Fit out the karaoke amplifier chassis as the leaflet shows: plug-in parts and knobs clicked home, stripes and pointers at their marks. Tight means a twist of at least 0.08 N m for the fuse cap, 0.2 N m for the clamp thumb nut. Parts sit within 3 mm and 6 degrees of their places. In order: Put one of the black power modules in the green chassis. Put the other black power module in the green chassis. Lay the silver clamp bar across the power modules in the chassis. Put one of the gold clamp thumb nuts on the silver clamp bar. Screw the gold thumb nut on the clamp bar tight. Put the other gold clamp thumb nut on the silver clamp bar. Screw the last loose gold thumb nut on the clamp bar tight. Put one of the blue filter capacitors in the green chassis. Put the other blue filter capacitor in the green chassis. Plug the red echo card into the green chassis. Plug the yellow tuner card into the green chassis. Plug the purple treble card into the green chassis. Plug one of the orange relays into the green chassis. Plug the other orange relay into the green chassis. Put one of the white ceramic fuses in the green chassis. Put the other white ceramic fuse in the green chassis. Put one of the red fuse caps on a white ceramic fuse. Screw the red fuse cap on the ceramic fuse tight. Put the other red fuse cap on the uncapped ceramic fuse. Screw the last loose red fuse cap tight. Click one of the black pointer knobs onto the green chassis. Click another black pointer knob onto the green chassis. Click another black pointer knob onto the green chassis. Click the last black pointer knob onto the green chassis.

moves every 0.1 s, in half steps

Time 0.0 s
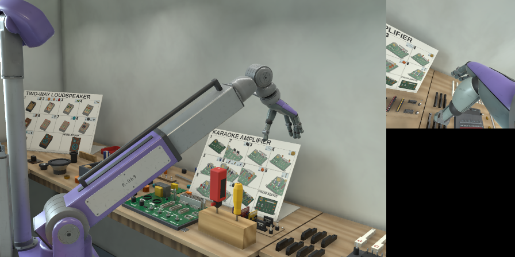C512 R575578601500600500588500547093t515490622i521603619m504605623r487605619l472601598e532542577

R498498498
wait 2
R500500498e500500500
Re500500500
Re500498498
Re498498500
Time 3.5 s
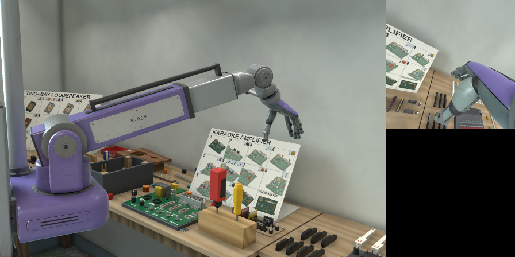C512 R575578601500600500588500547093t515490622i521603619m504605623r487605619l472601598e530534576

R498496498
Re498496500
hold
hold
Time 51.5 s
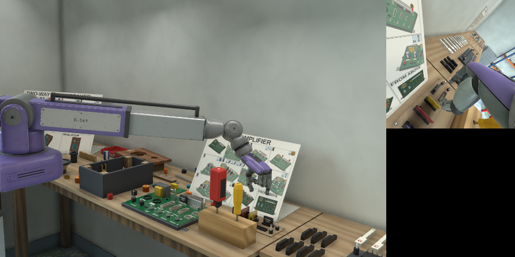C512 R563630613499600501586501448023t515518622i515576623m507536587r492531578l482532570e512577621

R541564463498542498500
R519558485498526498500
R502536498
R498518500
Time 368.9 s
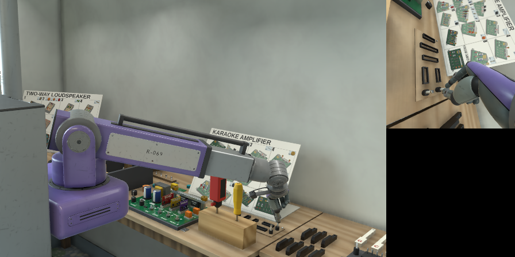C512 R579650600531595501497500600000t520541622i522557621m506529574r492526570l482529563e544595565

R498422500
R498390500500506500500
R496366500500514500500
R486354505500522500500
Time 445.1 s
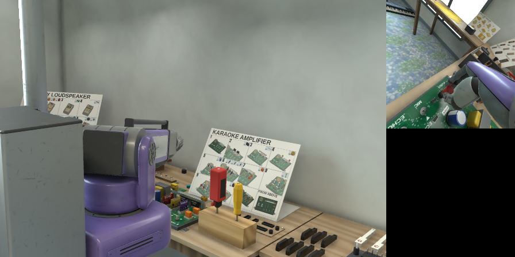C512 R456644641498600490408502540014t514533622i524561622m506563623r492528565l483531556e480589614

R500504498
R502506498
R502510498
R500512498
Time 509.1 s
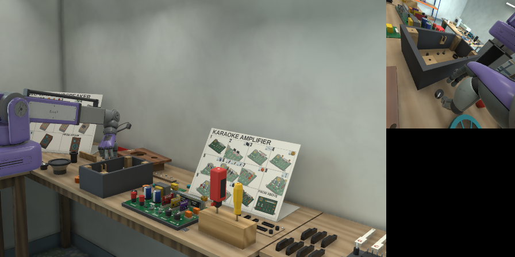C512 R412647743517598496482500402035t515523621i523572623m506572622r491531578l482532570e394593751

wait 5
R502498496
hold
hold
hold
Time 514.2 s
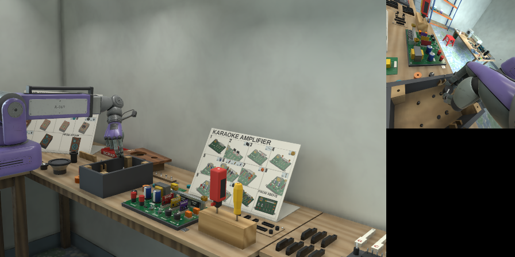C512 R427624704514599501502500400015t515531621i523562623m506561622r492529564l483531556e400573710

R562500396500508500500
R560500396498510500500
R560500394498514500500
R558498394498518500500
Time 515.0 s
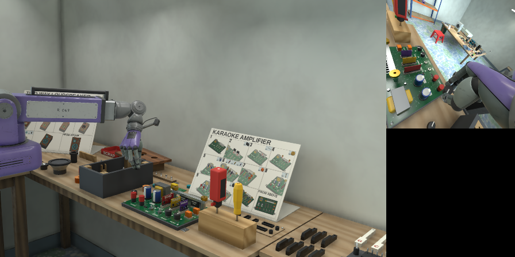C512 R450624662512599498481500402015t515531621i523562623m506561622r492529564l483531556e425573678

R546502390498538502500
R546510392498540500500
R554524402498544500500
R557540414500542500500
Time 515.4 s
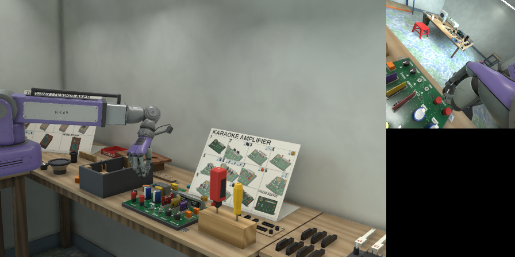C512 R460627638510599495453500412015t515531621i523562623m506561622r492529564l483531556e441575661

R544568444500532502500
R523590471500522500500
R506588490
R500566498
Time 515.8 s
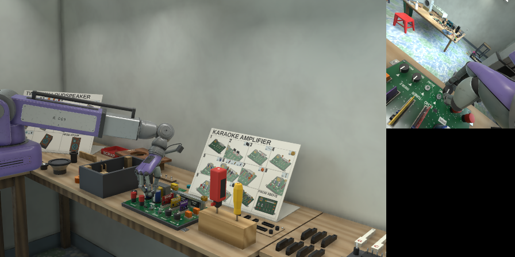C512 R466642630508599494438500421015t515531621i523562623m506561622r492529564l483531556e452588654

R498538500
R500516500500500500500
R500504500
R500502500
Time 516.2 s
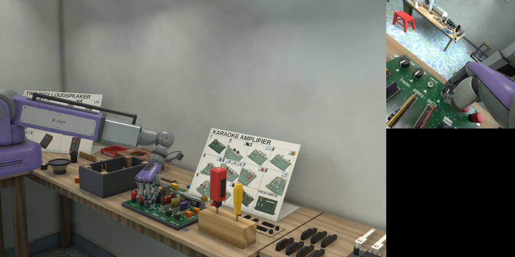C512 R466648630508599494438500421015t515531621i523562623m506561622r492529564l483531556e452592654

hold
hold
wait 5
R498500502i499485496m499487495
hold
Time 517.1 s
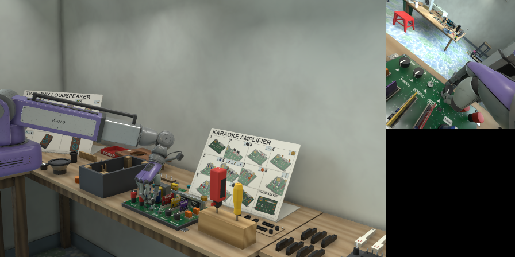C512 R466648631508599494438500421015t515532621i524562623m506561622r492529564l483531556e452593654

hold
hold
Ri497488497m500487494
hold
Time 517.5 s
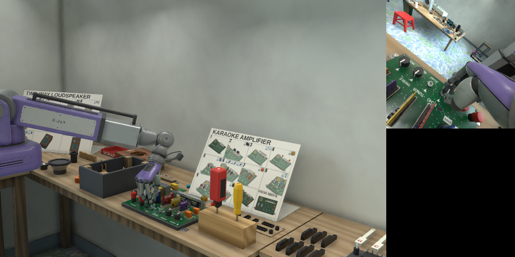C512 R466648631508599494438500421014t514532621i525560622m505561623r492529564l483531556e452593654

R498500500496500496500
R498500500492498490500
R500502500492498488500
R500504500
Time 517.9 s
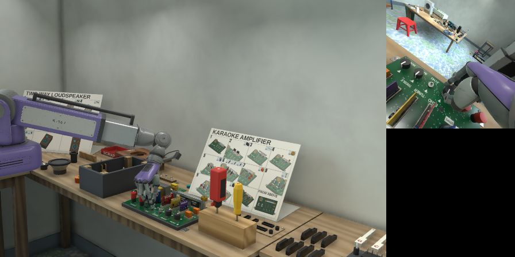C512 R466648631514598490439500421014t514532621i525560622m505561623r492529564l483531556e450593655

R500506500
R500508500
R500510500
R498510500
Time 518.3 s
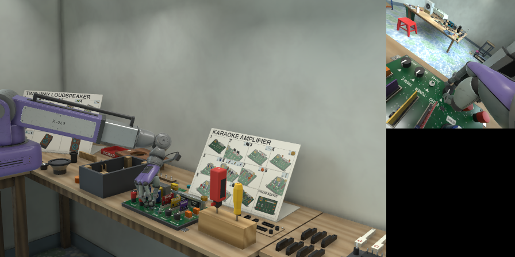C512 R466650631514598490439501421014t514532621i525560622m505561623r492529564l483531556e449595656

R498508500t505527488i497488496
hold
hold
Ri496486496
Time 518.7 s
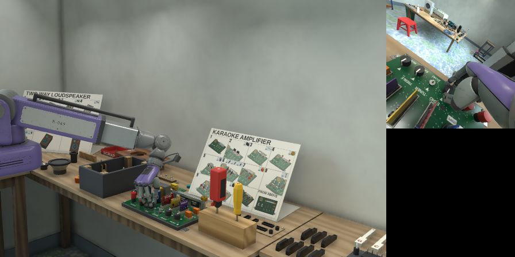C512 R466651631514598490439501421014t516532621i525561622m505561623r492529564l483531556e449596656

hold
R498498498500498500500
R498500498500492500500
R498502498500488500500
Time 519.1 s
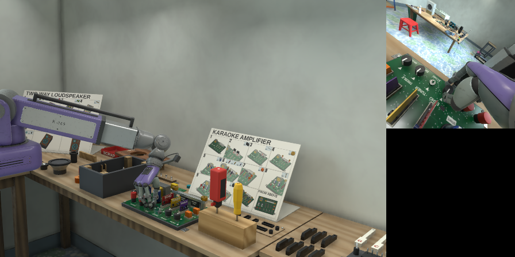C512 R466651631515598490442501419014t516532621i524562623m505560623r492529564l483531556e449596656

R498504500
R498508500
R500512500t501526488
R500514500
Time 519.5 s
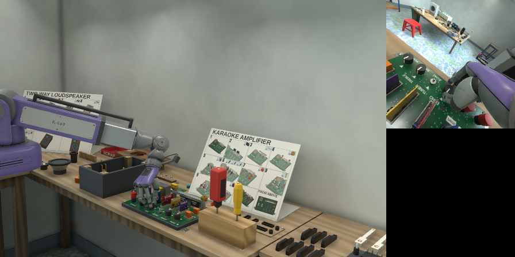C512 R466652631515598490444500417014t517532621i524561623m505559622r492529564l483531556e448597656

R500516500
R500518498
hold
R500516500
R500516500
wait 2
R500512500t503537480i496480493m500483492
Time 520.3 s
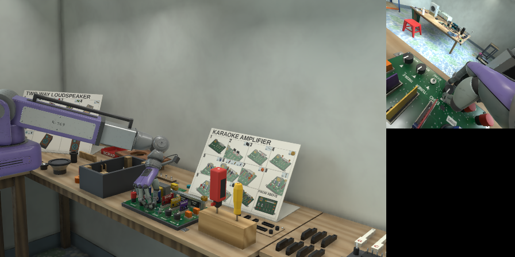C512 R466653631515598490444500417013t517531621i524560622m505558621r492529564l483531556e448597656

R500508500t504540477i496479492m500482490
R500506500
Ri497477492
hold
Ri500476491
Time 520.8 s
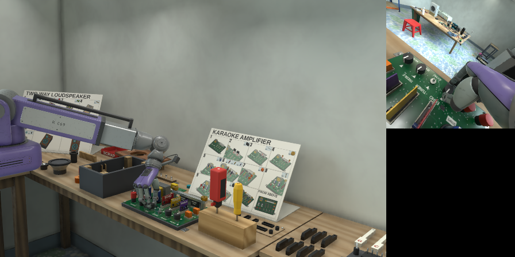C512 R466653631515598490444500417014t517531621i517561622m505558621r492529564l483531556e448597656

R500502500m499483491
R500498500
R500494500
R502492500
R502490500
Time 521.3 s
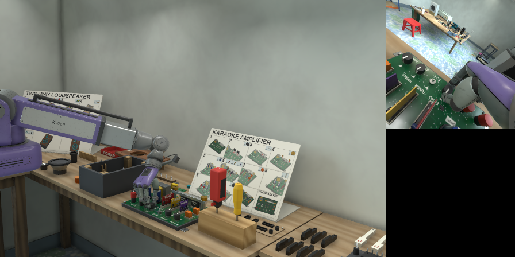C512 R466652631515599491444501417014t518530622i518561622m508558621r492529564l483531556e447597656

R502486500t502541476m497481490
R502484500
R502480500
R498478500
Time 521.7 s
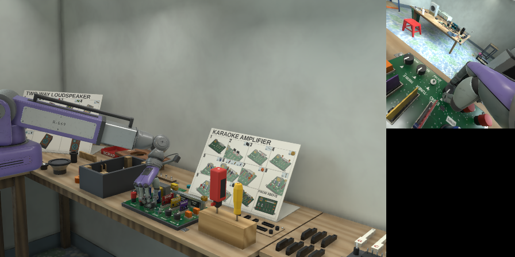C512 R466651631514598491444500417014t517532621i517562622m504558622r492529564l483531556e448596656

R498476500
R500488500
R500492500
R500492500
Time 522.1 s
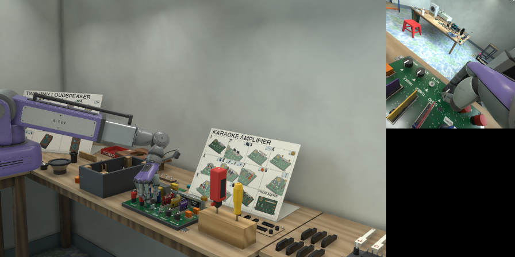C512 R466648631515598491443500417013t519532621i516562622m504557621r492529564l483531556e448593656

hold
R500496500
hold
hold
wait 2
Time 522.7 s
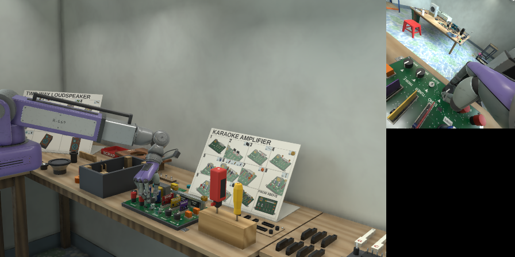C512 R466647631515598491444501417013t519532621i516562622m504557621r492529564l483531556e448593656

Rt500536480i504478493m501485492
Rt499534483i504479494m501487493
Rt498532484i502481494m500488493
Rt499531486i498482495m498486493
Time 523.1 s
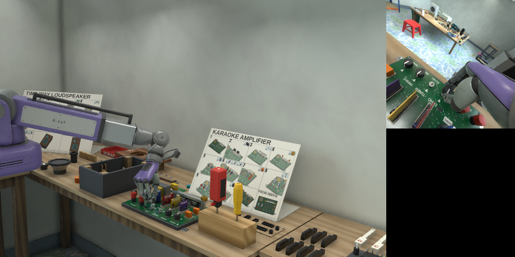C512 R466647631515598491444501417014t514531621i523561622m506560622r492529564l483531556e448593656

Rt503530486i498485495
Rt506530486i498486496m499486493
Rt507530486i498487496
R498498498502502502500t507530487
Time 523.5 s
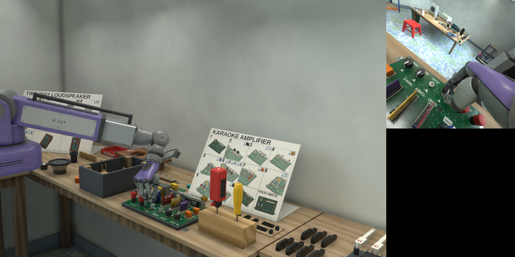C512 R466647631515598491443501418015t515530622i523560622m507559622r492529564l483531556e448593656

R498498498506504508500
R500500498510508512500t506529487m498488494
R500502498510508510500
R500506498506504506500
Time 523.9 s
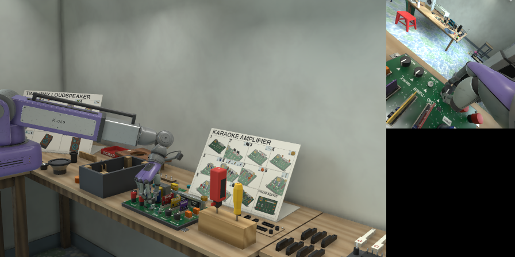C512 R466648631508600496440501420014t518530622i523561623m505557621r492529564l483531556e451592653

R498510500m500492497
R500514500
R500512500
R500510500
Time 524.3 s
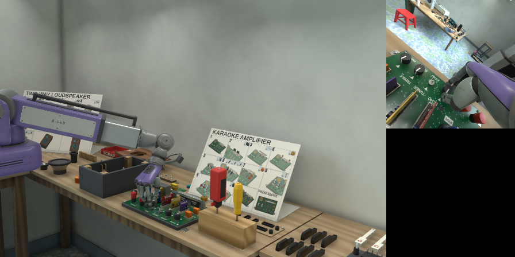C512 R466650631507600496440501420014t518530622i523561623m505557621r492529564l483531556e452594653

R498510500t504530486i498485495
R500508498
R500504498i498484495
Rt503529487
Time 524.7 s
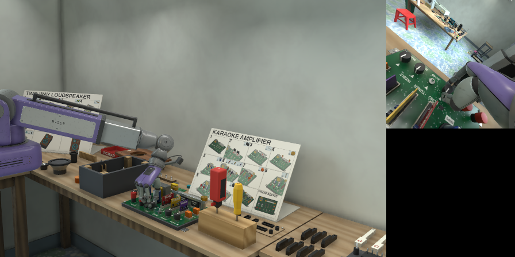C512 R466652631507600496440501420014t519531621i522562623m505557621r492529564l483531556e452595653

hold
hold
R500500498500490500500
R500500496500480500500
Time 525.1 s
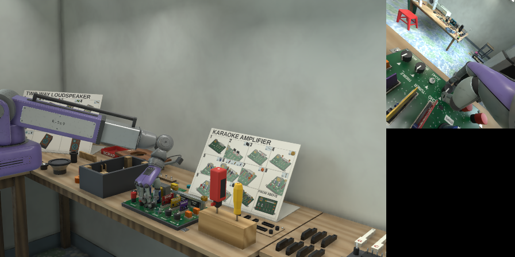C512 R466652631507600496441501419014t520531621i522563623m505557621r492529564l483531556e452595653

R500500496500472500500t502528487i498482494
R500500496500474500500
R500500498498482500500
R500500498
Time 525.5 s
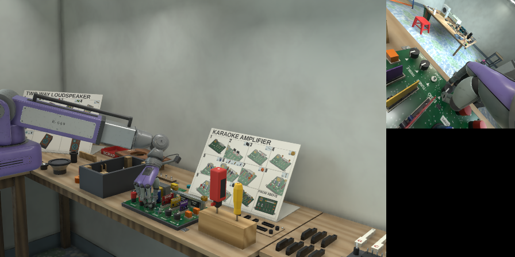C512 R466652631507600497456501410013t520531621i522562623m505557621r492529564l483531556e447595654

hold
hold
R500500496500494500500
R500502496500488500500
R500506498500488500500
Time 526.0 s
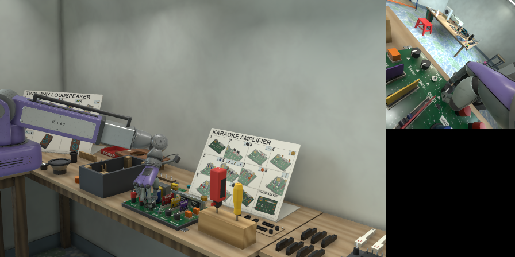C512 R466652631507600498460501408013t520531621i522562623m505557621r492529564l483531556e446595654

R500510498
R500512498
R502514498
R502518498
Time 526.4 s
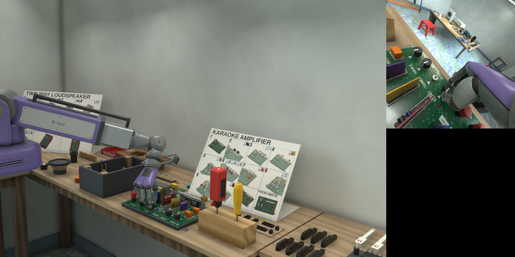C512 R466653631508600498462501407013t520531621i522562623m505557621r492529564l483531556e445596655

R502520498
R502520496t499527488i499485496m500491496
hold
hold
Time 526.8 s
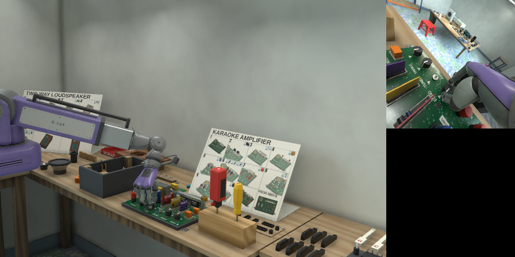C512 R466653631508600497462501407013t520530621i523561623m505555620r492529564l483531556e445597655

hold
R502508498t499522492i499489497m500494497
R502500498t499508498i500497499m500498499
R502498498t500500499i500501500m500501500r500500501
R502496498t500500499r500501500
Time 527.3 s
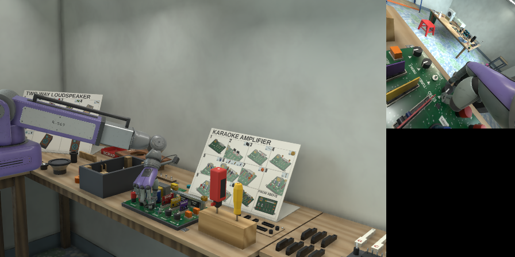C512 R466653631508600498462501407016t520529622i523562623m505556621r492529565l483531556e445596654

R502494498t500500499i500501500m500501500r500500499
R502488500t501500500m500501500r500500499
R500470502500498500500t500498500i500503500m500503500
R496450510502494502500t499495500i500506500m500508500r500500503l500500503
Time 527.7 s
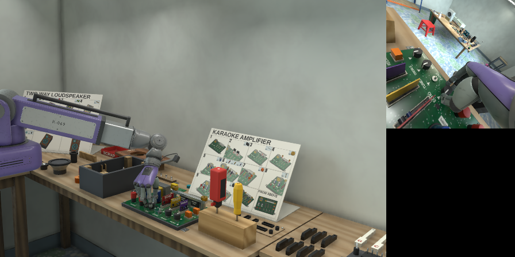C512 R466650631507600498463501407020t520527621i523564623m505560622r492529565l483531556e445594655

R483444535504488506500t497494500i500509500m501513500r500499506l500500508
R470450563504480510500t496496500i501506500m501511501r499501510l500500506
R459468585501476514500m501506501l499501509
R455482594501476514500r499502505
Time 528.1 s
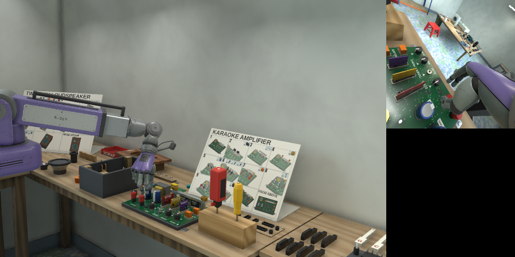C512 R461641642502600500474500403035t516522621i524572623m506572622r492530574l483530564e440586663

R452494598503476514500t499500501r500502504l500502506
R452498598503476514500l500501502
R453500596501476514500l500501502
R453502596501476514500l500501502
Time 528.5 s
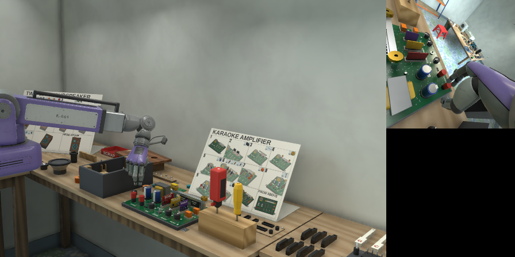C512 R451640661492600500490500400035t516522622i524572623m506572622r492531578l482532569e431585679

R455506594501476516500
R459512587501478514500l500500501
R472526559502484510500
R485536529502492506500
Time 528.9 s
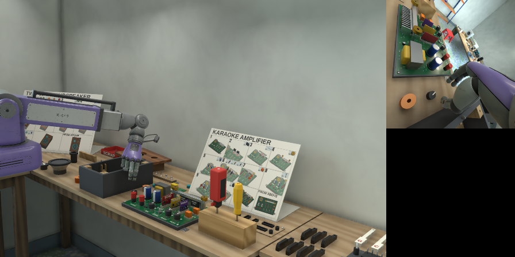C512 R443641677484599498504499400035t516522622i524572623m506572622r492532578l482532570e425587693

R496530508
R498516502
hold
hold
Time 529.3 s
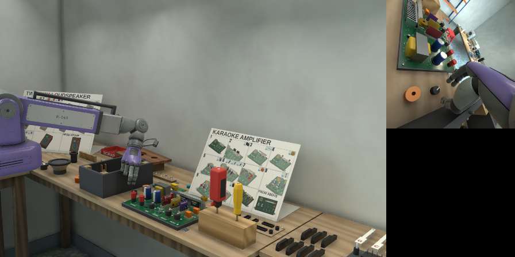C512 R442646679483598499506500400035t516522622i524572623m506572622r492532578l482532570e425591694

R500500498
hold
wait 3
R506514498500496500500
R512528498500492500500
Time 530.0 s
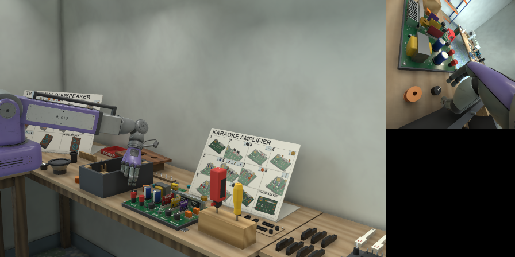C512 R443648679483598499508500400035t516522622i524572623m506572622r492532578l482532570e425591694

R512534498500492500500
R506530498
R502528498500498500500
R500526500
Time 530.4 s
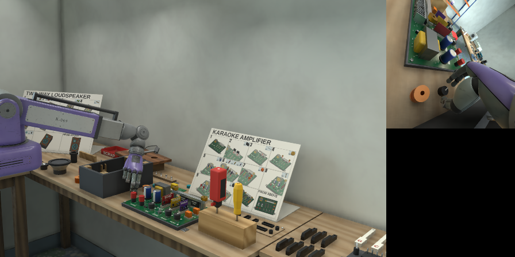C512 R444655679482598498511500401035t516522622i524572623m506572622r492532578l482532570e426597694

R500522500
R500516500
R500508498
hold
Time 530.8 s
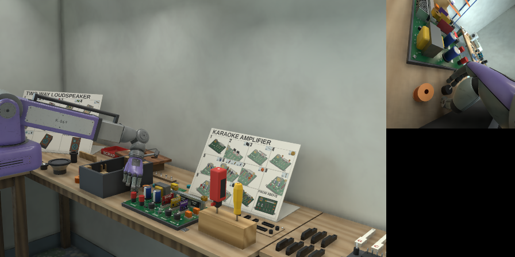C512 R444658679482598498511500401035t516522622i524572623m506572622r492532578l482532570e426600694

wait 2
Rt499504499i500498500m500498500
Rt499506499i500496500m500496500
hold
Rt500504500i500496500m500496500
